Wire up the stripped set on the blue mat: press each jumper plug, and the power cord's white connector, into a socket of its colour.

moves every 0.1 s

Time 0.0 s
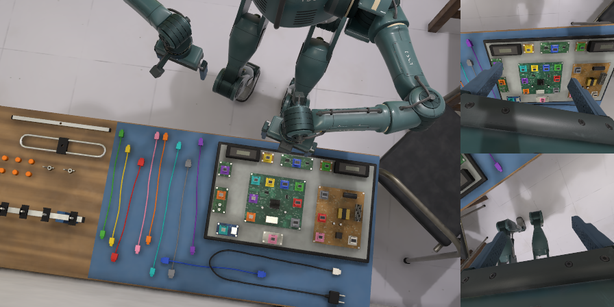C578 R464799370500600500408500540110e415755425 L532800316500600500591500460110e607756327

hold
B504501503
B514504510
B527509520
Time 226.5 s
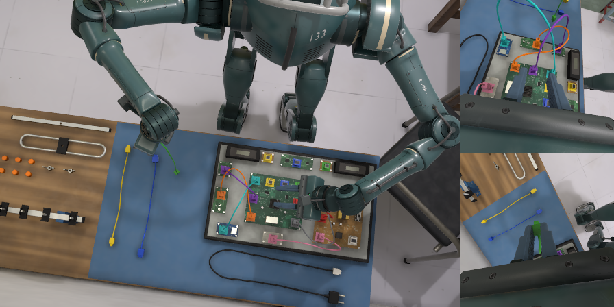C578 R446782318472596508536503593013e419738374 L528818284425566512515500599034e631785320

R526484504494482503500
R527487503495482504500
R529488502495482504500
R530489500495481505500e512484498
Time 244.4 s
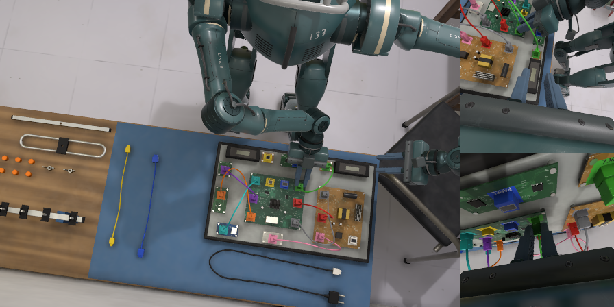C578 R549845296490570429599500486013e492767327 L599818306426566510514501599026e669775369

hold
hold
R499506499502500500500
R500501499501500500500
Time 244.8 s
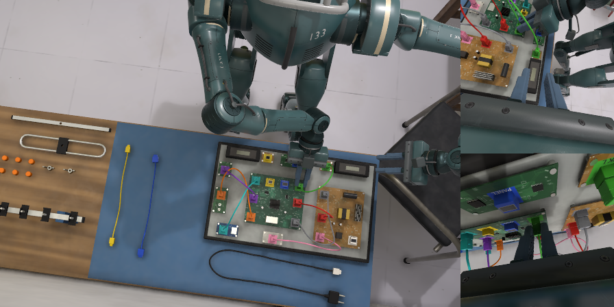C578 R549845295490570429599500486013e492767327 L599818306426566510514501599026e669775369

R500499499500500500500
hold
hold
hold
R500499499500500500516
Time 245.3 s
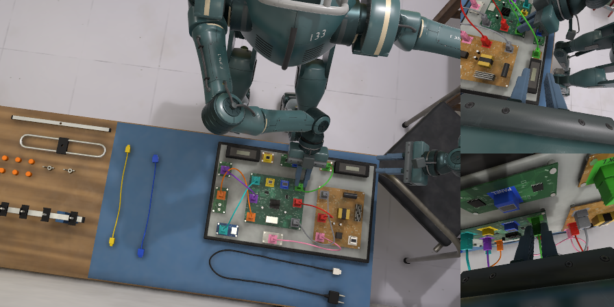C578 R549845295490570429599500486013e492767327 L599818306426566510514501599026e669775369

hold
hold
hold
hold
hold
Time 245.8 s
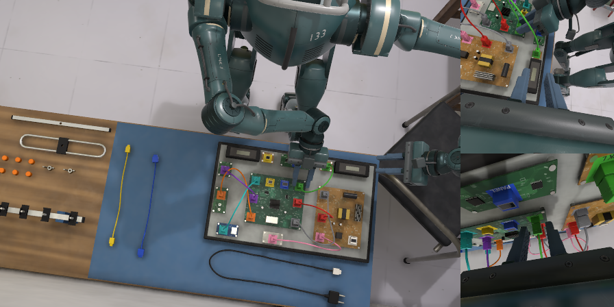C578 R549845295490570429599500485029e492767327 L599818306426566510514501599026e669775369

R500499502
R501492508
R500482516
R493474523502500500500
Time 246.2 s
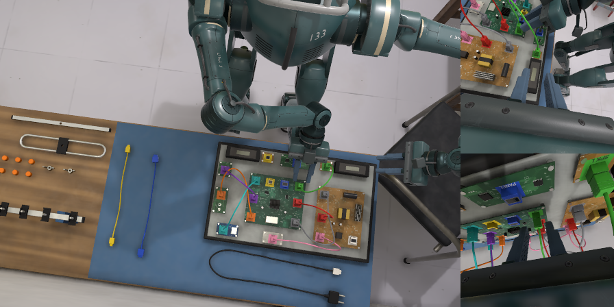C578 R549840300490570429599500486029e491765327 L599818306426566510514501599026e669775369

R483471526506500499500
R469475523510500499500e461476502
R457480519514500499500e447478505
R449486515517500498500e435484509
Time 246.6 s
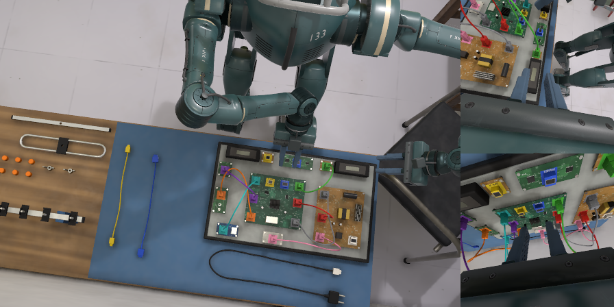C578 R535830309491580441599501486029e477756328 L599818306426566510514501599026e669775369

R447490512519500498500e431490514
R447493510520500498500e433493520
R447494509520500498500
R446495508520500498500
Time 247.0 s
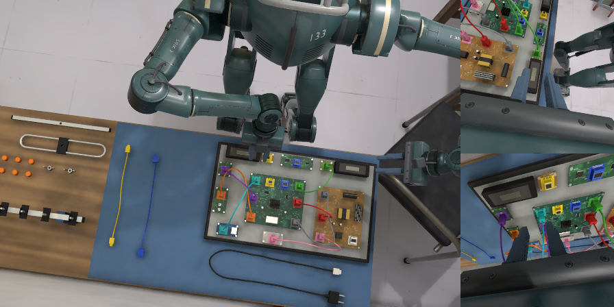C578 R513827313494593465599501486029e449753336 L599818306426566510514501599026e669775369

R446496507520499498500
R446497506519499498500
R445498506519499499500
R444500506519499499500e466507531
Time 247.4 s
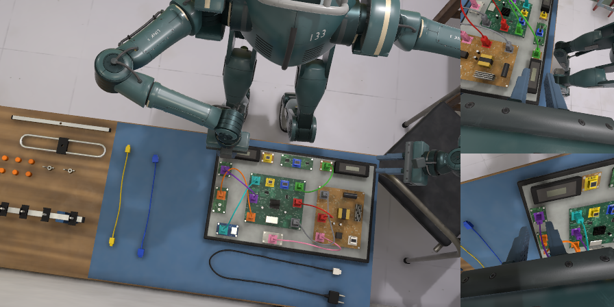C578 R491826316497600491599502488029e428756350 L599818306426566510514501599026e669775369

R444502505518499499500e472507529
R444503503518499498500e477510525
R445505503518499498500e483512519
R446507502518499498500e489509513
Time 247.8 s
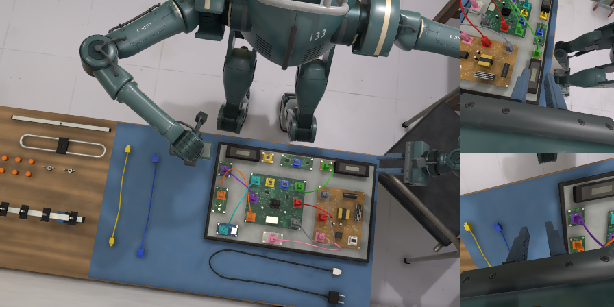C578 R468827317501599517599501490029e417760360 L599818306426566510514501599026e669775369

R446510501518499498500
R448513499518499498500
R450516499517500498500
R456519498514500499500
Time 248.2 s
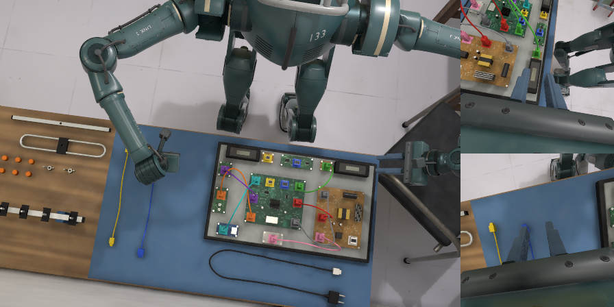C578 R446833317504591541599500490029e416764362 L599818306426566510514501599026e669775369

R464521497511499499500
R476523498508499500500
R486522499505500500500
R494514499502500500500
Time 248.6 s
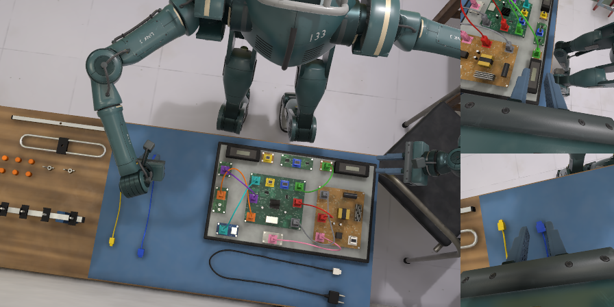C578 R437842316505586551600500490029e418770358 L599818306426566510514501599026e669775369

hold
hold
R501500500
hold
hold
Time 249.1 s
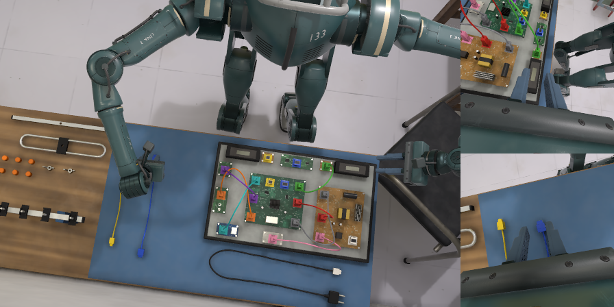C578 R437842316505586551600500490029e418771357 L599818306426566510514501599026e669776369

R502508500499496500500
R503515500499492500500
R503520500499493499500
R501519499
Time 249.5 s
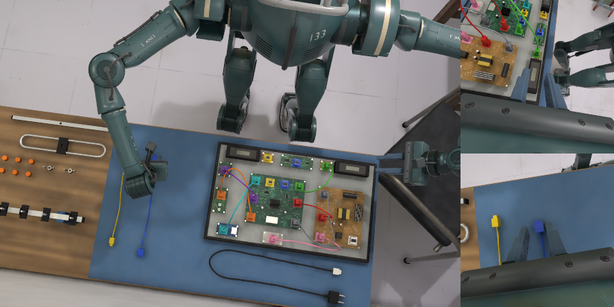C578 R438847316501587550600499498029e419773356 L599818306426566510514501599026e669776369

R500517500499499500500
R500515500
R501512500
R500509500
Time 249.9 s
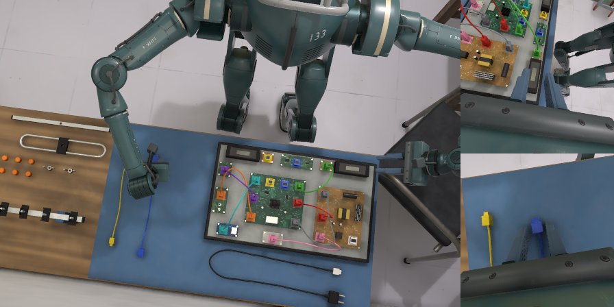C578 R438853316501587549600499499029e420775355 L599818306426566510514501599026e669776369

R500504500500500500500
hold
R500500500
hold
R500500500500500500471
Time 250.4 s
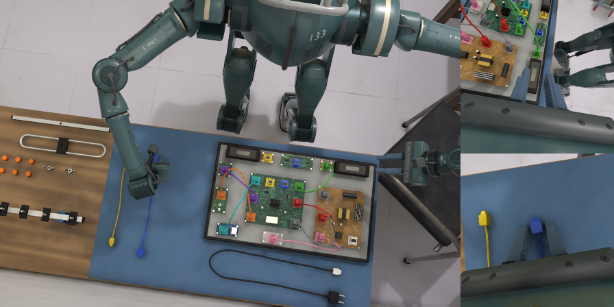C578 R438855316501587549600499499029e420776355 L599818306426566510514501599026e669776369

hold
hold
hold
hold
hold
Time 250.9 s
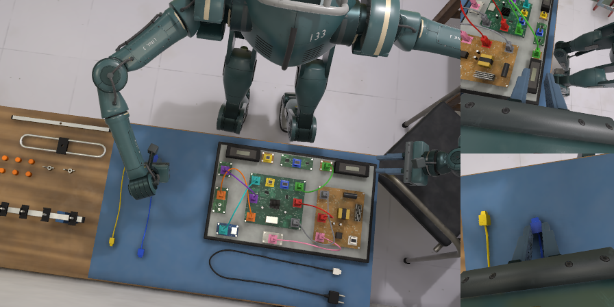C578 R438855316501587549600499499017e420776355 L599818306426566510514501599026e669776369

R500488500 L500500500500500500508
R502475500500501500500e497485504 Le499500500
R509463498499504499500
R517457498498507499500 L499498500
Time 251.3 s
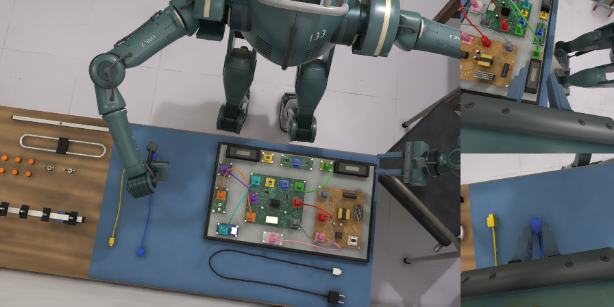C578 R440846316502587549600499497017e419771356 L599818306426566510514501599034e669775369

R526455498496510500500 L496490500500502499500
R532456499496513501500 L491480499500504499500
R536456502496515501500 L480473497499507499500
R536456506496516501500 L468472496499510499500
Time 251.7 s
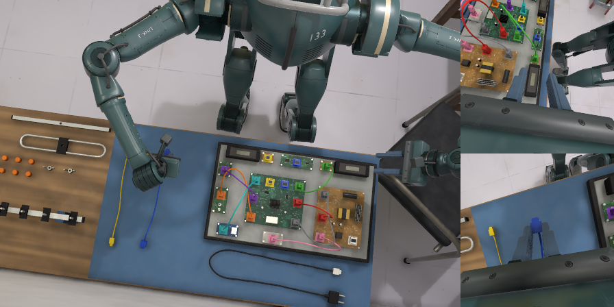C578 R452827316509590542598499480017e417764359 L595811305427567514520501598034e668776365

R535458510495517501500 L458474496498513500500e485505460
R535458511496518500500 L453477496499515502500e479503454
R536458511497519500500 L450482497500517503500
R536458510498520500500e502480506 L449487497501517503500
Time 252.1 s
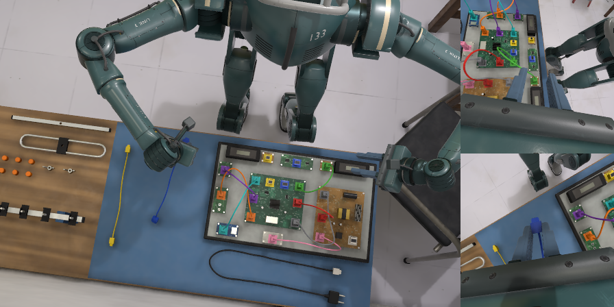C578 R467810320518593533590498456017e416757364 L576802304431566528540502592034e660779347

R537458509500520499500e505478503 L447490497501518503500
R537458507501519498500 L448492498501518502500
R538457506502519497500 L447494499500519501500
R538457506503519496500 L448496499499519499500
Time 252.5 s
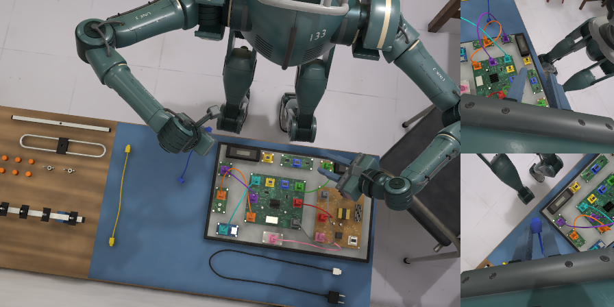C578 R482792323528592527574497433017e418748365 L554798303439564547563503578034e642780327

R538457506504519496500 L449497499498518498500
R538457505504518495500 L449499500497517497500
R538456504503517495500 L448500501496517497500
R537457504503515496500e516476499 L448502502496517497500e438488481
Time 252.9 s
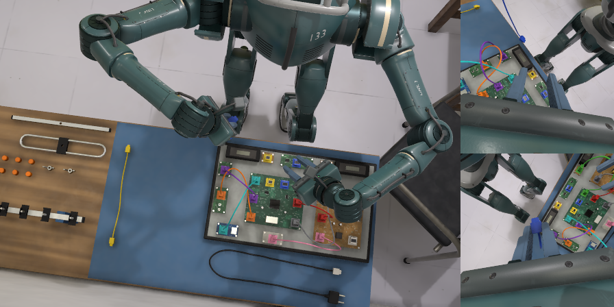C578 R498774325540589523554497416017e423740363 L533797303455568558581502559034e617778314

R534459504503513497500 L449503505497515498500
R531463504503511497500 L451505507497513499500
R525467503502508498500 L455508510499511499500
R519473502501505499500 L461510512500509499500
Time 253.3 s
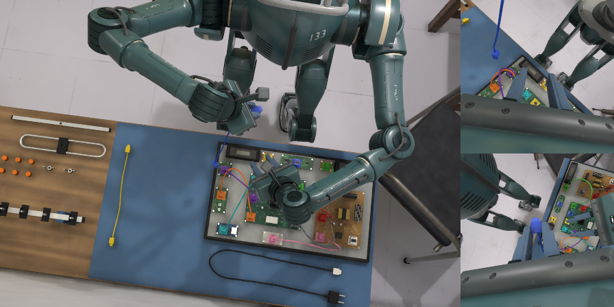C578 R511758327546587519539499408017e431731362 L513799306470571564591502541034e592775310

R512479502501503500500 L473513513501505499500
R506485501 L483514513
R502492500 L492509508500500500500
L497503503
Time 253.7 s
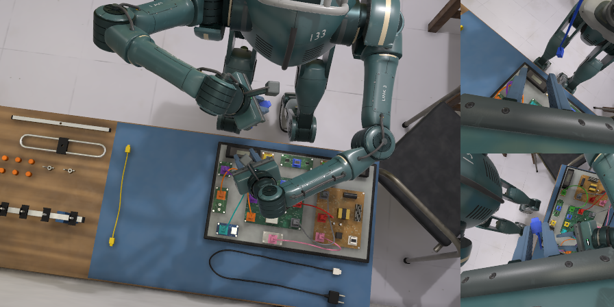C578 R514752327547587518537500407017e434727362 L504804311474571566593500537034e584778311

R500500500
L500500500
hold
hold
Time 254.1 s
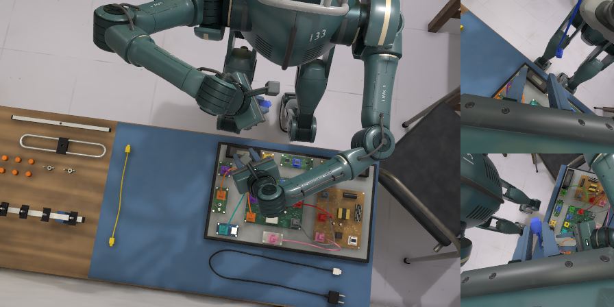C578 R514751327547587518537500407017e434727362 L504804311473571565593501537034e584778311

hold
hold
hold
hold
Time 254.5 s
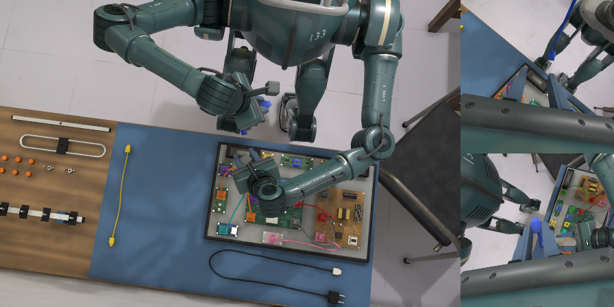C578 R514752327547587518537500407017e434727362 L504804311473571565593501537034e584778311

hold
hold
hold
hold
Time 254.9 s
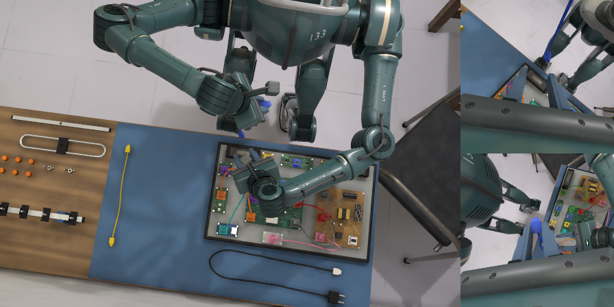C578 R514752327547587518537500407017e434727362 L504804311473571565593501537034e584778311

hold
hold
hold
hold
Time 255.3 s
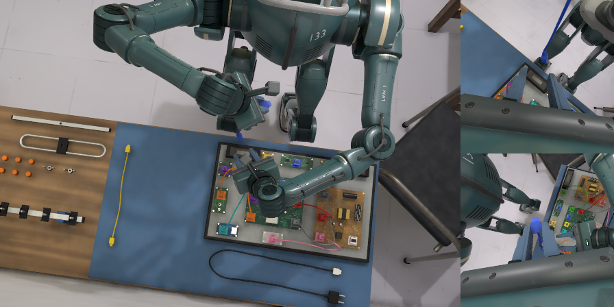C578 R514752327547587518537500407017e434727362 L504804311473571565593501537034e584778311

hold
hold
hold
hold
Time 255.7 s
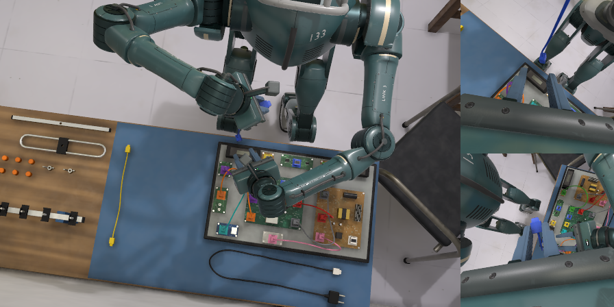C578 R514752327547587518537500407017e434727362 L504804311473571565593501537034e584778311

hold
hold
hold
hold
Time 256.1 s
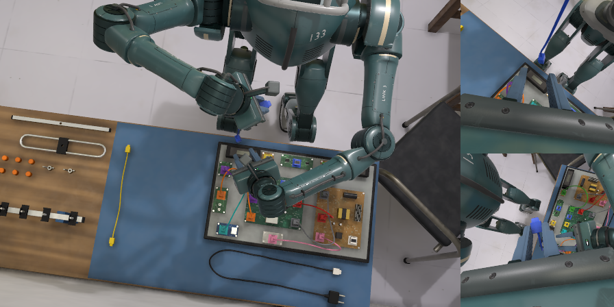C578 R514752327547587518537500407017e434727362 L504804311473571565593501537034e584778311

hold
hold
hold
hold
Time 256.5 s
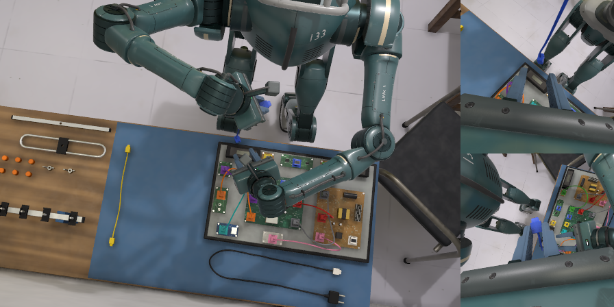C578 R514752327547587518537500407017e434727362 L504804311473571565593501537034e584778311

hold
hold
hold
L498504508500500497500
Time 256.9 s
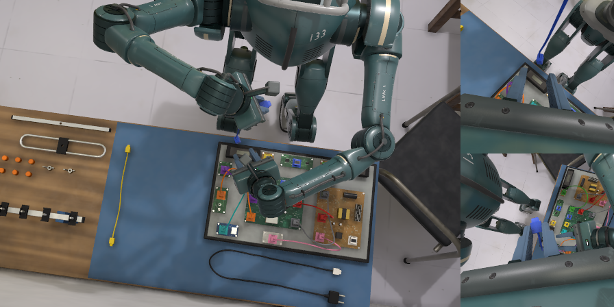C578 R514752327547587518537500407017e434727362 L504804311474571565593500537034e584778311

L495508516500500495500
L493513520500500495500
L494516519e500505500
L495518518
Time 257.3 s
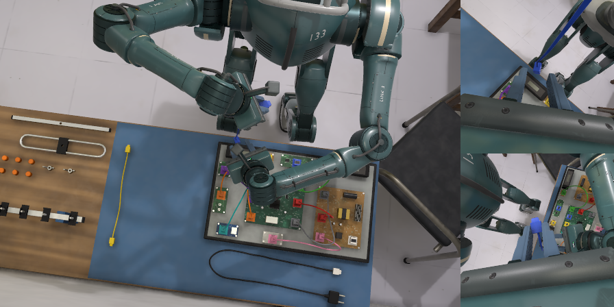C578 R514752327547587518537500407017e434727362 L502810319478572565593495537034e583779311

L495516515
L496514512500500499500
L497510509
L498505505
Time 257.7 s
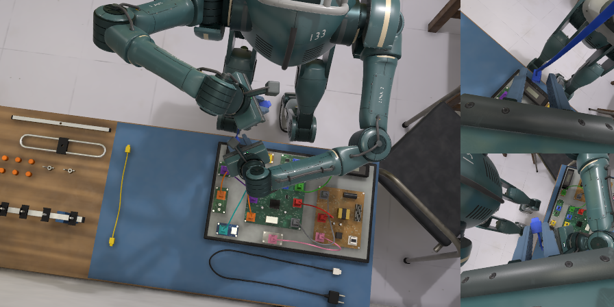C578 R514752327547587518537500407017e434727362 L500815324478572565593494537034e584782311

hold
L500500500
hold
L500500500500500500466
hold
L500500500
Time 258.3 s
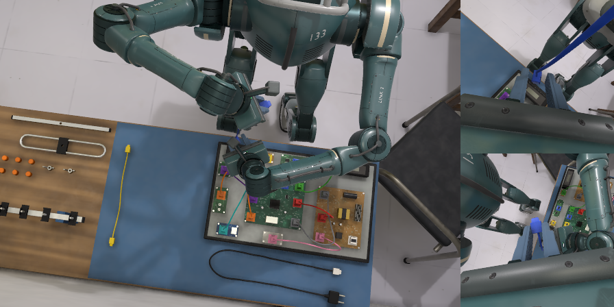C578 R514752327547587518537500407017e434727362 L500815324478572565593494537024e584783311

hold
hold
hold
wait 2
R505506503 L506499499498503501500
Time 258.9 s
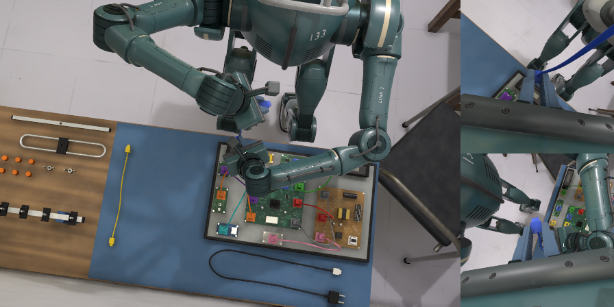C578 R514752327547587518537500407017e434727362 L500815324478572565593494537011e584783311

R511513506 L513499498496506501500
R517520510 L518498498494511502500
R520522512 L520499498494514502500
R523526515 L519499498493517502500
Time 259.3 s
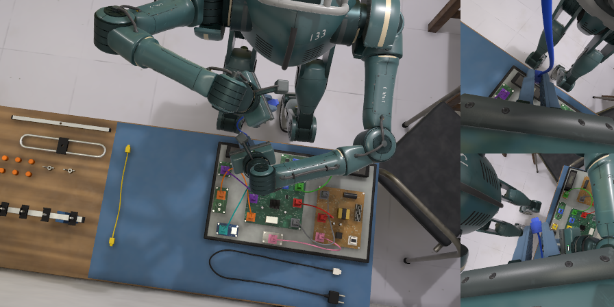C578 R519757330546587519537500407017e434728361 L506815323484576563596499527011e587781311

R526528517 L519500497493518501500
R529531519 L518501498494519501500
R530533521e512495493 L518502498494519501500
R532535523 L517502498495519501500e500488499
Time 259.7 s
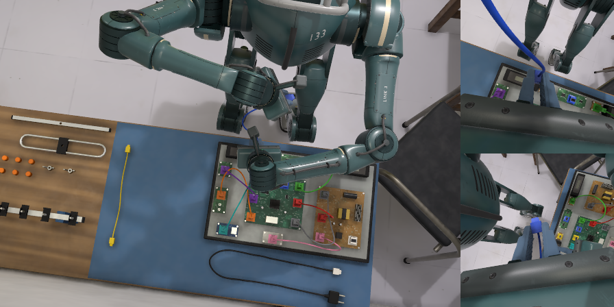C578 R532771339546587519537500407017e438727358 L514815322499582557600503497011e587779310

R532536523 L516501498495519500500e501482499
R533537522 L515501498496519500500e499482499
R533537521 L515502498497519499500e499479501
R532538518 L515504498497519499500e497477501
